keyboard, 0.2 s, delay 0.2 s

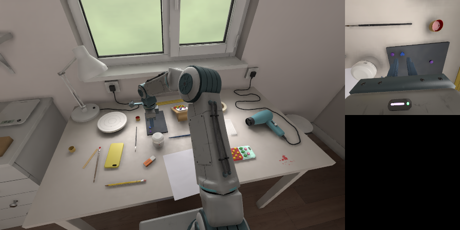R -118 623 614, 1 100 0, -20 0 98, 22. Base. Head -11 42. Camera 1420, 0 67 74, 100 0 0

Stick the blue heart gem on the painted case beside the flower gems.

> a4 f10 s1
